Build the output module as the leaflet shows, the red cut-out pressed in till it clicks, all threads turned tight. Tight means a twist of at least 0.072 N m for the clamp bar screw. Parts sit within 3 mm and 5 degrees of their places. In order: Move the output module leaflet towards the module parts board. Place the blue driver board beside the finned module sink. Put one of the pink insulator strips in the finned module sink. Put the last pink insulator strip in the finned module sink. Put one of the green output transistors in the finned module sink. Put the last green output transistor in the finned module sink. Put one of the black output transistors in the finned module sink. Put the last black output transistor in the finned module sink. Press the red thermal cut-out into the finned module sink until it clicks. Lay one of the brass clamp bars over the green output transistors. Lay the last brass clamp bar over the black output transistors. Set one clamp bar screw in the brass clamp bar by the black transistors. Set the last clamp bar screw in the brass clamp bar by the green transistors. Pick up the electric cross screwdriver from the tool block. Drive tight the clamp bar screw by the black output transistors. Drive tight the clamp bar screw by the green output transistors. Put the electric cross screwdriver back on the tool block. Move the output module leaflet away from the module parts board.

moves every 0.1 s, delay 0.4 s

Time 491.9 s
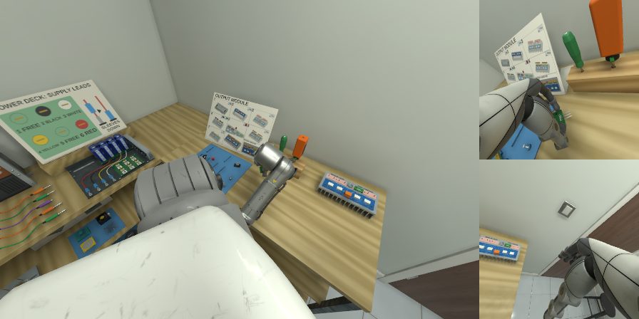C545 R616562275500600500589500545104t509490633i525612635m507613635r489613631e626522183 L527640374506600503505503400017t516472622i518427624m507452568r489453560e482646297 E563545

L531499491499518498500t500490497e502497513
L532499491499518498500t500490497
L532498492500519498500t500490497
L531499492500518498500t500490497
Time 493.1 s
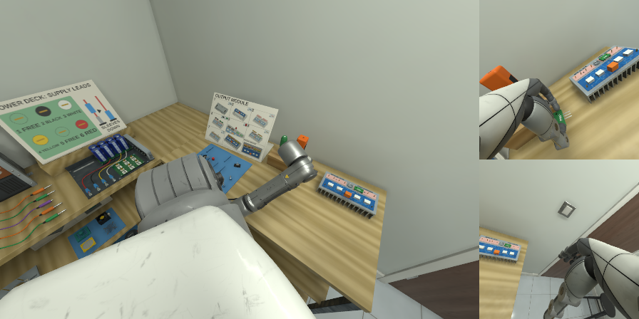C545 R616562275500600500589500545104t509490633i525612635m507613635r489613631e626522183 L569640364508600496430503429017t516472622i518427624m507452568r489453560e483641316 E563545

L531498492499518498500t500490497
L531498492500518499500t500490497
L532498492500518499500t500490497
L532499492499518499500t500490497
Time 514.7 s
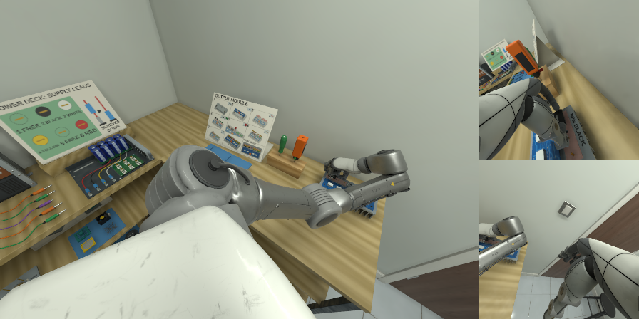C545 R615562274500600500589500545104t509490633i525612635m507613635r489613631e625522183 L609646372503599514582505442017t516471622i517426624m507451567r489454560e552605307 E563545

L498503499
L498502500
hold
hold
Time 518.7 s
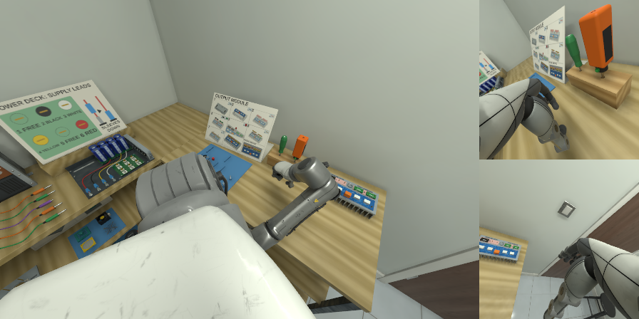C545 R616562275500600500589500545104t509490633i525612635m507613635r489613631e626522183 L543640360510599511555504417021t515475622i517423623m507453580r489456571e501644289 E563545

L452499523500507500500e453499514
L454499525500508500500e456497512
L455499527501508500500e459495510
L455499528501508500500e460493510
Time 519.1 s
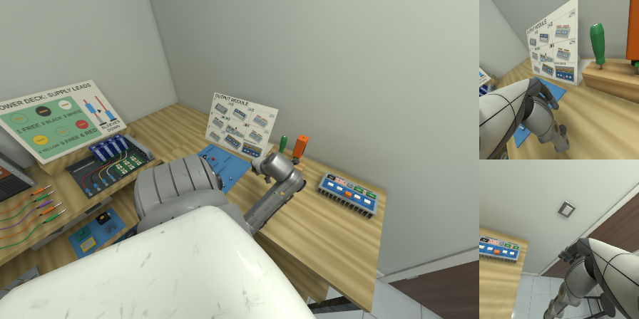C545 R616562275500600500589500545104t509490633i525612635m507613635r489613631e626522183 L522640367512599509544503410021t515475622i517423623m507453580r489456571e481647292 E563545

L455499528500508500500e461491509
L455499528500508500500e461489509
L456499528501507499500e462488508
L455499528501507499500
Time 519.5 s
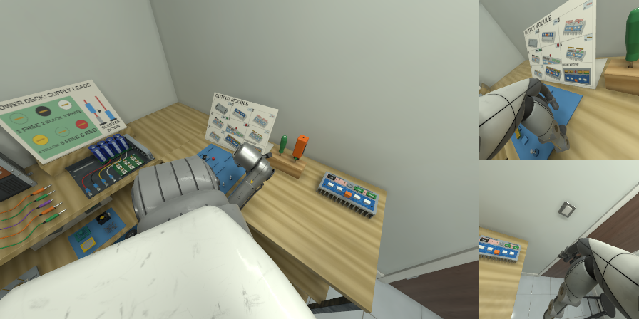C545 R616562275500600500589500545104t509490633i525612635m507613635r489613631e626522183 L502640378513599507533503406021t515475622i517423623m507453580r489456571e462646297 E563545

L455499529501508500500
L455499529501508500500
L455500528500507500500
L455501528500507500500
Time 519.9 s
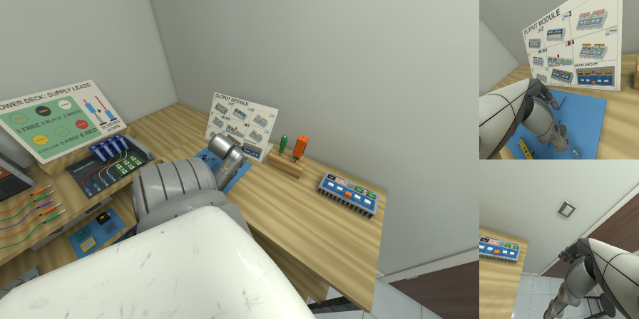C545 R616562275500600500589500545104t509490633i525612635m507613635r489613631e626522183 L483640391514599505521502402021t515475622i517423623m507453580r489456571e444641301 E563545

L456503528501508500500
L458509526501507499500
L462516524500507500500
L473522517500506500500
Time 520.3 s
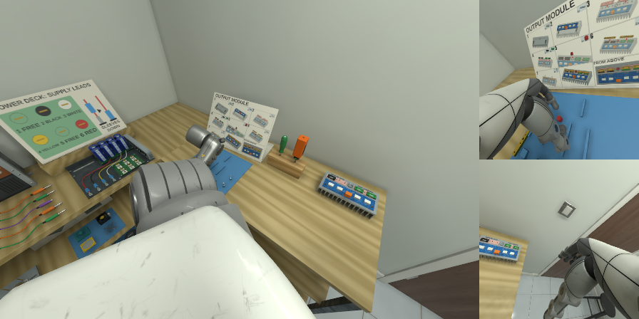C545 R616562275500600500589500545104t509490633i525612635m507613635r489613631e626522183 L464640403515599503509501400021t515475622i517423623m507453580r489456571e429634305 E563545

L485525510501504500500
L494523503501502500500
L499517499
L500508498
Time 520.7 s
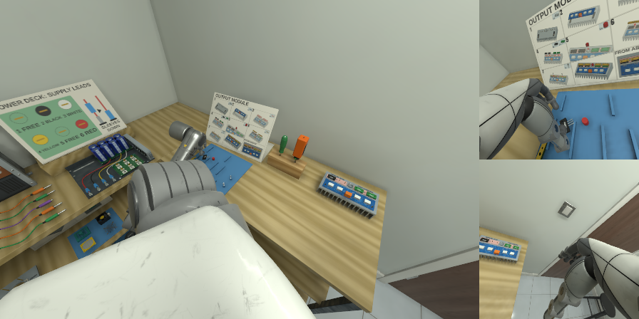C545 R616562275500600500589500545104t509490633i525612635m507613635r489613631e626522183 L448645415515599500497501400021t515475622i517423623m507453580r489456571e419626308 E563545

L500502499
hold
hold
hold
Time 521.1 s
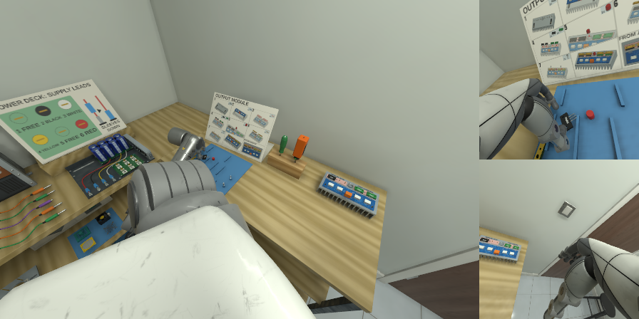C545 R616562275500600500589500545104t509490633i525612635m507613635r489613631e626522183 L446654416516599500494501400021t515475622i517423623m507453580r489456571e419626307 E563545

hold
hold
L500498498
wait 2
L500499499
hold
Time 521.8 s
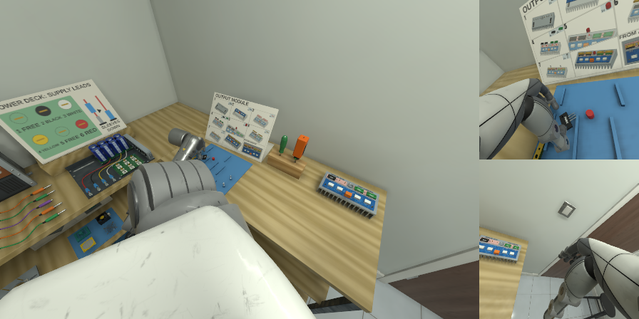C545 R616562275500600500589500545104t509490633i525612635m507613635r489613631e626522183 L446654416516599501494502400021t515475622i517423623m507453580r489456571e419626307 E563545

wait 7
L500502499t500503500i500497500
L501506500500500501500
L501507500
L501507499499500500500
L501507498t500501500
L501507499
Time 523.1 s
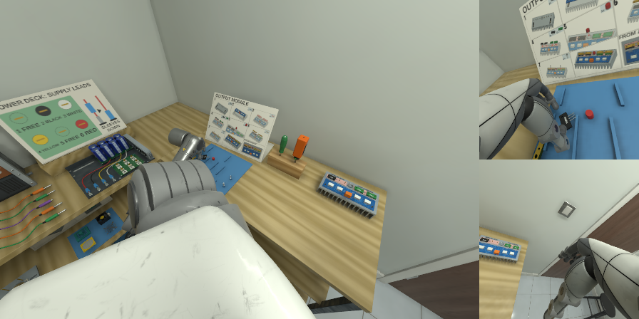C545 R616562275500600500589500545104t509490633i525612635m507613635r489613631e626522183 L446654416516599501494502400022t515476622i517423623m507453580r489456571e419626307 E563545

L500507499
L500506499
hold
hold
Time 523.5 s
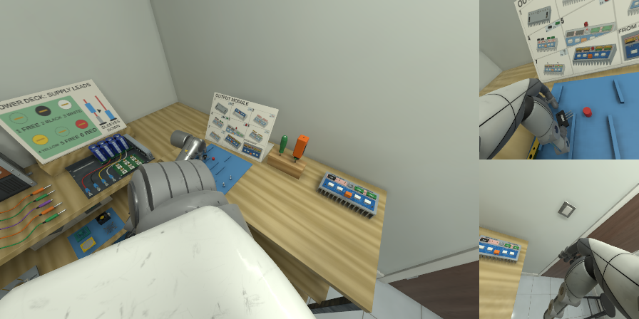C545 R616562275500600500589500545104t509490633i525612635m507613635r489613631e626522183 L447658417515599499494500400025t515478622i517420623m507453580r489456571e420627307 E563545

hold
L500500498
hold
L500500499
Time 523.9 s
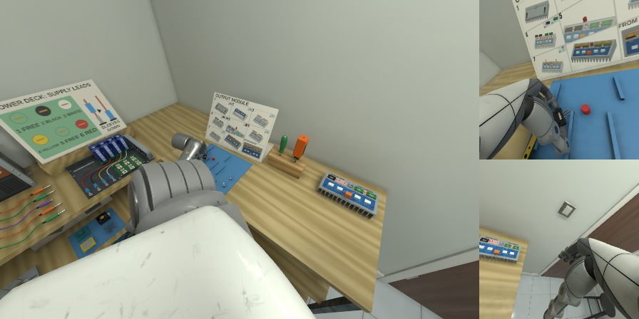C545 R616562275500600500589500545104t509490633i525612635m507613635r489613631e626522183 L447661417515599499494500400025t515478622i517420623m507453580r489456571e421628307 E563545

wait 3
Lt500497500i500503500
Lt501495500i500505500
hold
Lt501496500i501505500
Lt500501500i500500501
Lt500497499i500503499m500500499r500500499
Lt500493499i501507498m500500497r500500497
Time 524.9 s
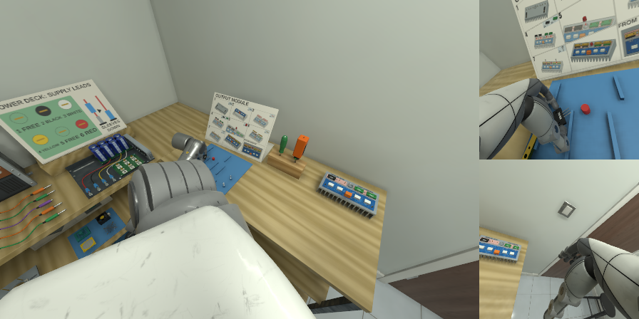C545 R616562275500600500589500545104t509490633i525612635m507613635r489613631e626522183 L447661417515599499494500400021t515475622i517424623m507453580r489456571e421628307 E563545

Lt501490498i502509497m500500496
Lt500491498r500500497
Lt500490498i501510497m500500497r500500497
Lt501491498m500500497r500500497
Lt500491498m500500497r500499497
L500500499t500491498m500500497r500499497
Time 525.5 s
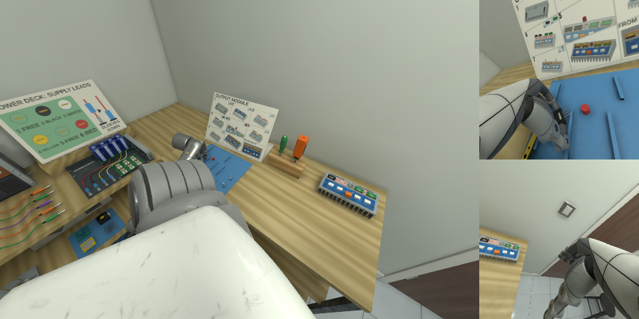C545 R616562275500600500589500545104t509490633i525612635m507613635r489613631e626522183 L447661417515599499494500400018t516473622i518426623m507453577r489456569e421628307 E563545

L500496499t500491498m500500497r500499497
L500492499t500490498m500500497r500499497
L499488499
L499485498t500490498m500499498r500499498
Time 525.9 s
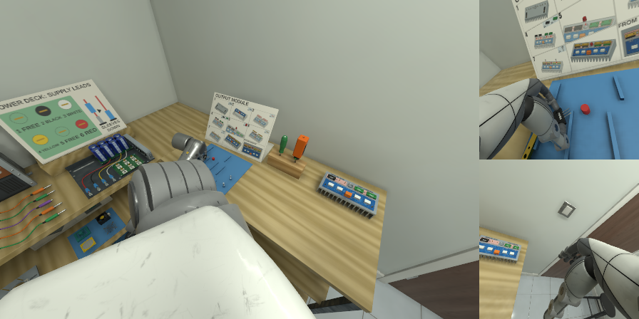C545 R616562275500600500589500545104t509490633i525612635m507613635r489613631e626522183 L447661417515599499494500400018t516473622i517426623m507453573r489456565e421628307 E563545

L502479497500503500500
L506470496500508500500
L514466492501512500500
L525468485500514500500
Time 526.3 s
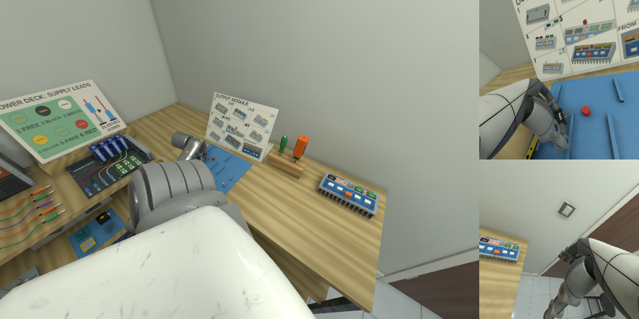C545 R616562275500600500589500545104t509490633i525612635m507613635r489613631e626522183 L447659417515599499494500400017t516473622i517426623m507453570r489455561e421627307 E563545

L535475480500515500500
L542485477500516499500
L544493475500516499500
L544497475499516499500
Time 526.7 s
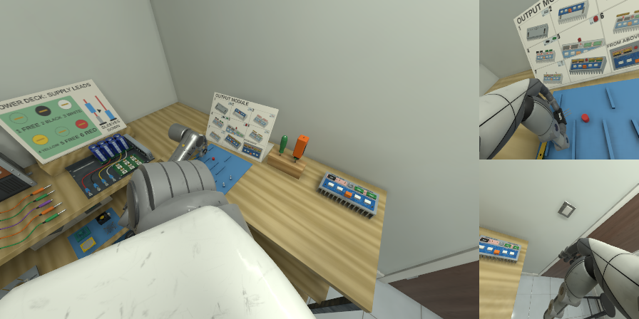C545 R616562275500600500589500545104t509490633i525612635m507613635r489613631e626522183 L450648415514599499484501401018t516473622i517426623m507452569r489454560e416623309 E563545

L544499475499516499500
L545499475500516500500
L545499475500515499500e511506507
L545499475500515499500e513506509
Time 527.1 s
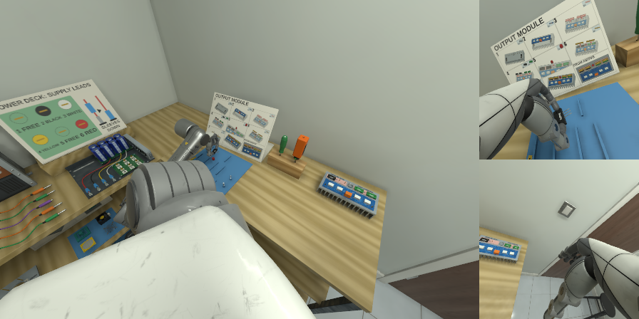C545 R616562275500600500589500545104t509490633i525612635m507613635r489613631e626522183 L467640406513599496462501408018t516473622i517426623m507452569r489454560e414622310 E563545

L545500475499516499500e513505511
L545499475499516499500
L544499475500516499500
L544499475500516499500
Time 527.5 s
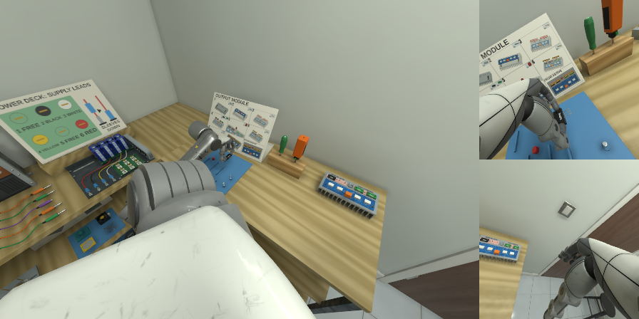C545 R616562275500600500589500545104t509490633i525612635m507613635r489613631e626522183 L486640395512599493441501419018t516473622i517426623m507452569r489454560e417623312 E563545

L544499475500515499500
L545499475500515499500
L545499475500516499500
L544498475500516500500t500491498m500499499r500499500e528505519
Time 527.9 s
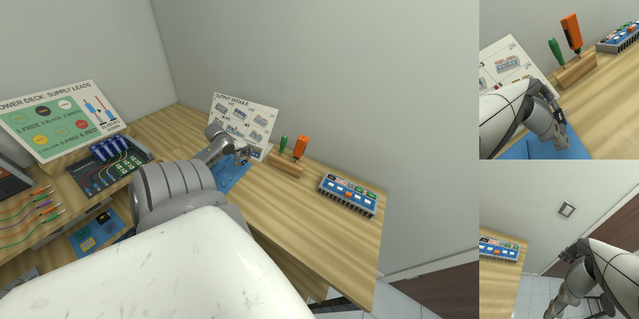C545 R616562275500600500589500545104t509490633i525612635m507613635r489613631e626522183 L505641385510599490424501435018t516473622i517426623m507452569r489454560e422625317 E563545

L544498475500515500500t500491498
L545499475499515499500t500491498
L544499475499516499500t500490498
L544499475500516499500t500490498
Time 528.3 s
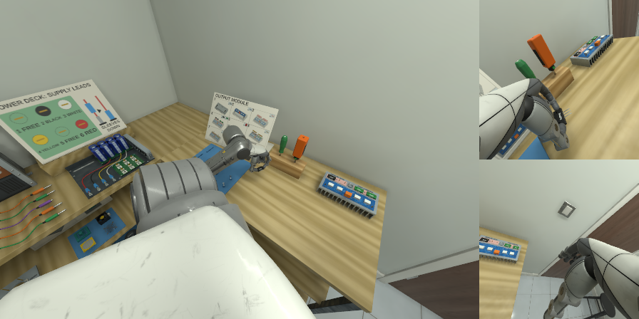C545 R616562275500600500589500545104t509490633i525612635m507613635r489613631e626522183 L525641374508599488411501454018t516473622i517426623m507452569r489454560e431626325 E563545

L544499475500515499500t500489497
L545499476500515499500e542502514
L546498478500515499500e545501513
L546498479499515499500e547498513
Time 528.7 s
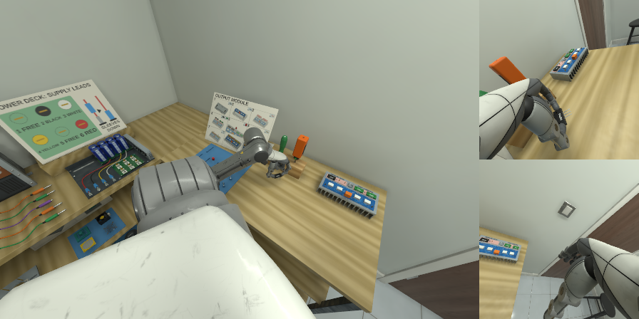C545 R616562275500600500589500545104t509490633i525612635m507613635r489613631e626522183 L544641364504599486403501476018t516473622i518427623m507451568r489453560e444627333 E563545

L547499482499515499500e548495513
L548499486500515499500e550493512
L549498490500515499500e552489511
L550498496500515499500e554485510
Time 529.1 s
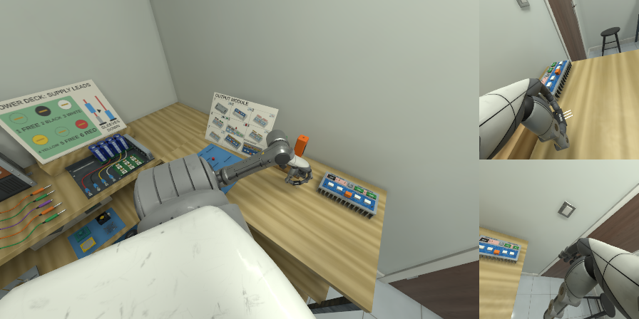C545 R616562275500600500589500545104t509490633i525612635m507613635r489613631e626522183 L563641354501599486400501499018t516473623i518428623m507451568r489453560e461627340 E563545

L549499505500515499500e554481511
L547499513500515499500e554476511
L544499521500515499500e554471510
L541499526500515499500e555466507
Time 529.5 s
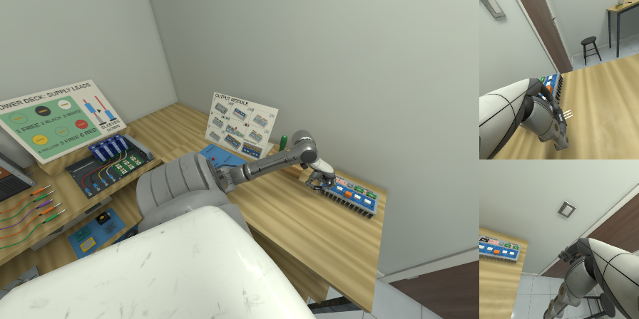C545 R616562275500600500589500545104t509490633i525612635m507613635r489613631e626522183 L584641348498599485403501522018t516473623i518428623m507451568r489453560e482624345 E563545

L537501526500514499500
L532503523501512499500
L522507516501508499500
L510510508
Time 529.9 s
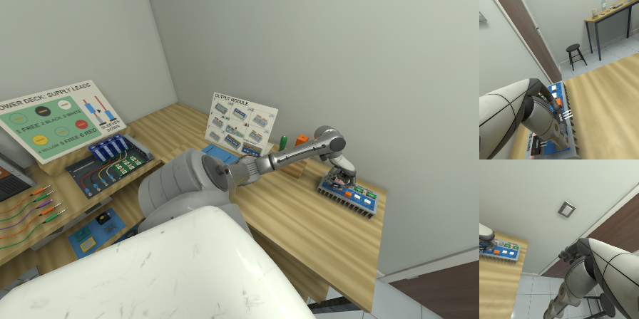C545 R616562274500600500589500545104t509490633i525612635m507613635r489613631e625522183 L604641353494599485410502545018t516473623i518428623m507451568r489453560e505614350 E563545

L501509502
L498504500501500499500
hold
hold
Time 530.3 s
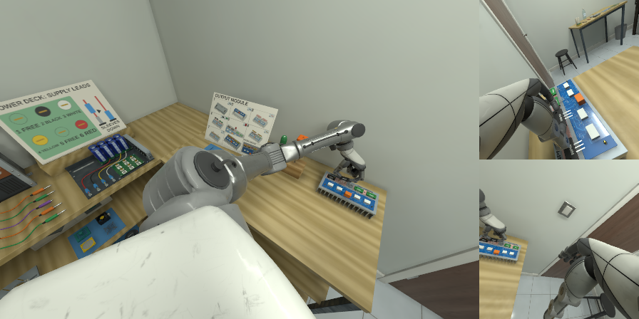C545 R615562274500600500589500545104t509490633i525612635m507613635r489613631e625522183 L618643362492599486420502560018t516473623i518428623m507451568r489453560e525600351 E563545

hold
hold
Lt501489496i501507498
hold
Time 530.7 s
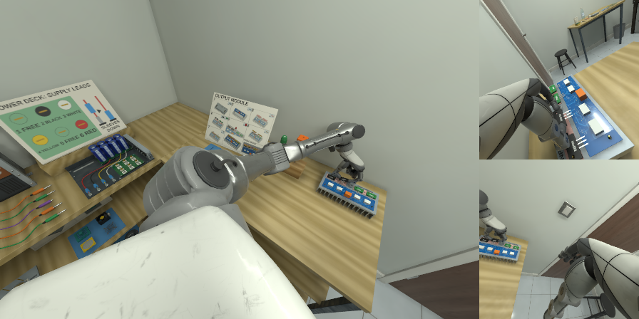C545 R615562274500600500589500545104t509490633i525612635m507613635r489613631e625522183 L619646363493599486421503561018t516473623i518428623m507451568r489453560e526599350 E563545

hold
hold
hold
hold
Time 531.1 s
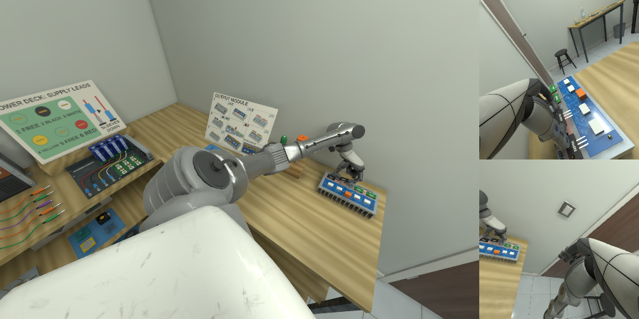C545 R615562274500600500589500545104t509490633i525612635m507613635r489613631e625522183 L619646363493599486420502561018t516473622i518428623m507451568r489453560e526600350 E563545

L499498498502499504500
L499498497504497508500
L499497497505497509500
L499497497505497508500
L499498498503498505500
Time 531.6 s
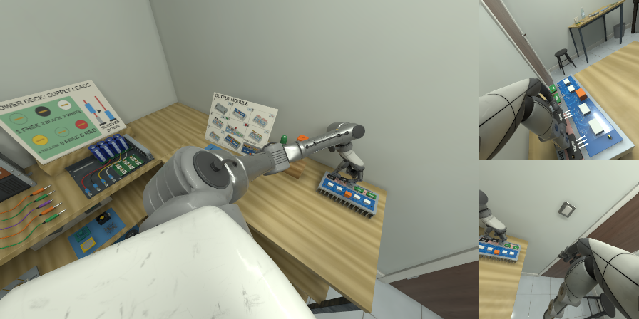C545 R615562274500600500589500545104t509490633i525612635m507613635r489613631e625522183 L618646364492599487420502560018t516473622i518427623m507451568r489453560e526600350 E563545

L499501499
L499502499
L499502499
L499502499
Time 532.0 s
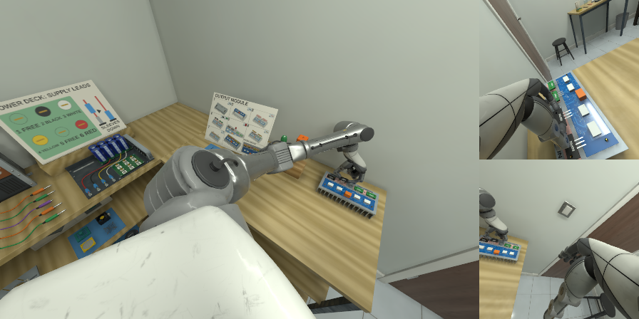C545 R615562274500600500589500545104t509490633i525612635m507613635r489613631e625522183 L618646363480598493418488556018t516473622i518427623m507451568r489453560e529597350 E563545

L499501499
L499501499
L499501499
L499501499
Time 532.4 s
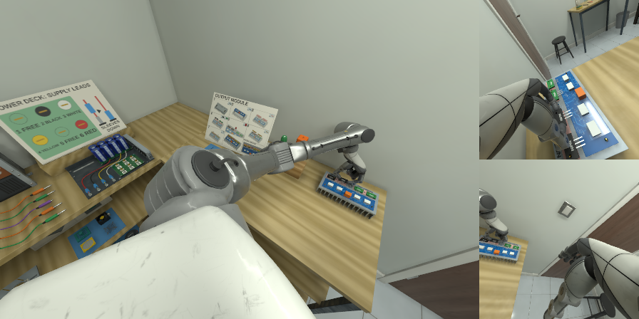C545 R615562274500600500589500545104t509490633i525612635m507613635r489613631e625522183 L618647363480598493418487556018t516473622i518427623m507451568r489453560e529597349 E563545

L499501499
L499501499
L499501498
hold
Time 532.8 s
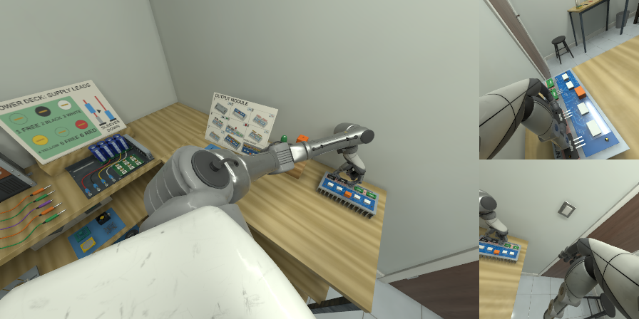C545 R615562274500600500589500545104t509490633i525612635m507613635r489613631e625522183 L618648363480598493418487556018t516473622i518427623m507451568r489453560e529597349 E563545

L499499499
hold
hold
Lt501492498i501505499
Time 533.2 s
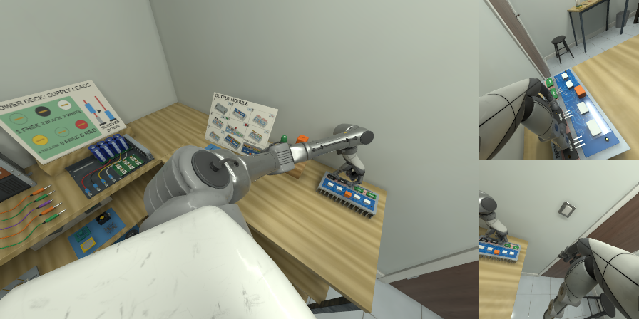C545 R615562274500600500589500545104t509490633i525612635m507613635r489613631e625522183 L618649363480598493418487556018t516473622i518427623m507451568r489453560e530598348 E563545

Lt500497500i500502500
Lt500501500i499500500
Li500499500
Lt500501500
Lt500501500i500499500
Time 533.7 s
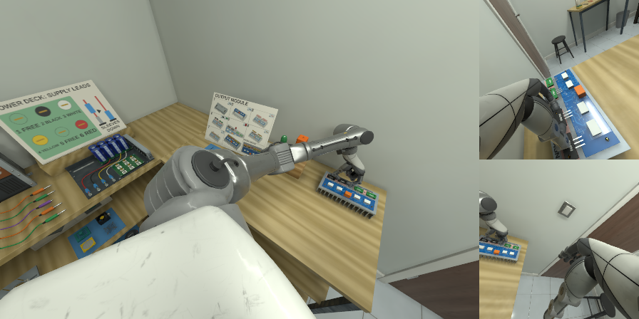C545 R615562274500600500589500545104t509490633i525612635m507613635r489613631e625522183 L618649363480598493418487556018t516473622i518427623m507451568r489453560e530598348 E563545

Lt500502500i500497500m500501502r500501502
Lm500501506r500502505
Lm500500506r500501506
Li499499500m500500507r500501506
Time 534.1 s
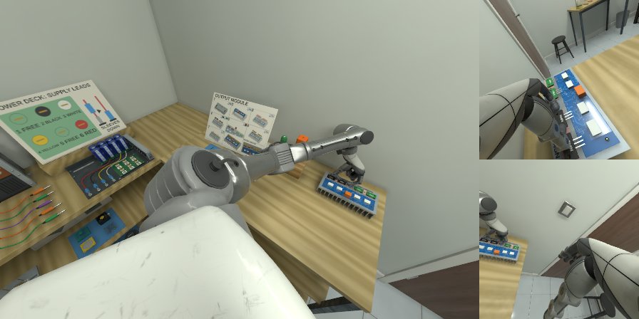C545 R615562274500600500589500545104t509490633i525612635m507613635r489613631e625522183 L618649363480598493418487556020t516474622i518426623m507451568r489453560e530598348 E563545

Lm500500506r500501505
Lm500501505r500502504
Lr500501503
hold
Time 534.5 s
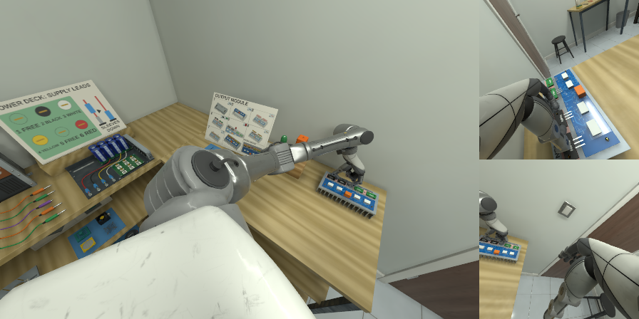C545 R615562274500600500589500545104t509490633i525612635m507613635r489613631e625522183 L618649363480598493418487556022t515476622i518423623m507452574r489455566e530598348 E563545

L499496499m500500501
L498487498
L495479496500499500500
L482479487501495500500
L467485476501491499500
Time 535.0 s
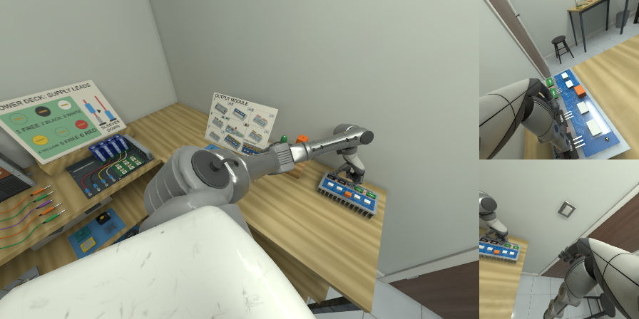C545 R615562274500600500589500545104t509490633i525612635m507613635r489613631e625522183 L618649363480598493418487556022t515476622i517423623m507453580r489457571e530598348 E563545

L457491470500489498500
L453496470500488498500
L450499476500488499500
L448500484499488499500
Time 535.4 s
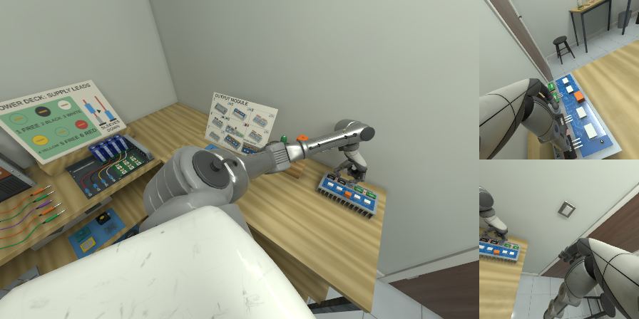C545 R615562274500600500589500545104t509490633i525612635m507613635r489613631e625522183 L615642361480598493417487553022t515476622i517423623m507453580r489456571e524600351 E563545

L446500495500488499500
L446500503500489499500
L446499510500489499500e448510494
L446500516501488500500
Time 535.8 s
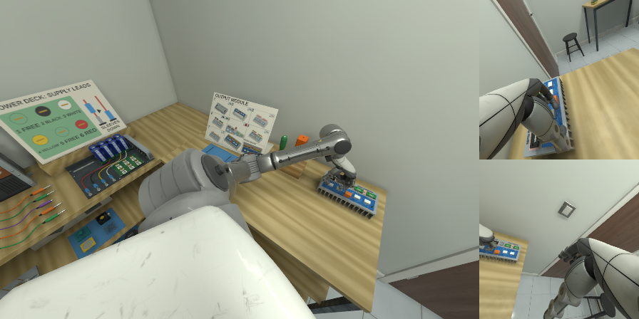C545 R616562274500600500589500545104t509490633i525612635m507613635r489613631e626522183 L596640349485599492408489538022t515476622i517423623m507453580r489456571e500615351 E563545

L448500520501488500500
L449499522501489499500
L451499524501489499500
L451500525501488500500e458497487
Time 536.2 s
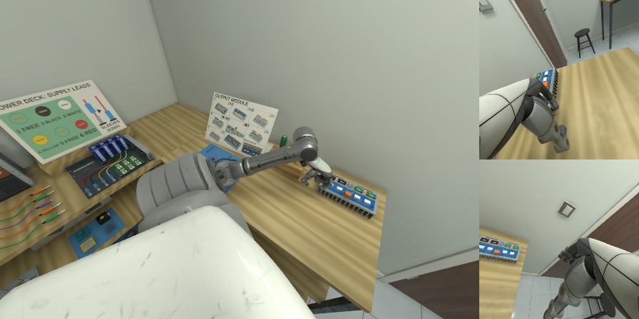C545 R616562274500600500589500545104t509490633i525612635m507613635r489613631e626522183 L573640350490599490403492521022t515476622i517423623m507453580r489456571e475621349 E563545

L452500525502488500500e461498485
L452499525502488500500e462496485
L452499526502488500500e464494485
L452499526502489499500e466494483
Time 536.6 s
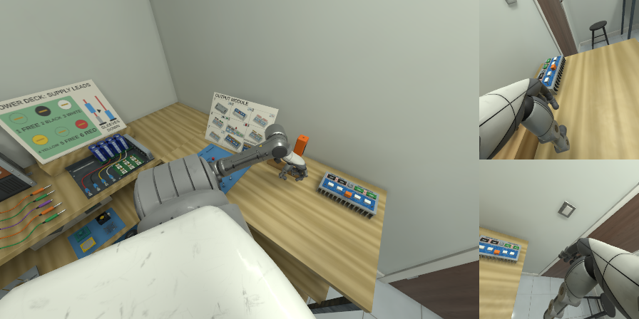C545 R616562275500600500589500545104t509490633i525612635m507613635r489613631e626522183 L552640360493599490400494504022t515476622i517423623m507453580r489456571e452621345 E563545

L452499525502489499500e469495482
L452499525502488500500
L453499525502488500500
L452499525502488500500
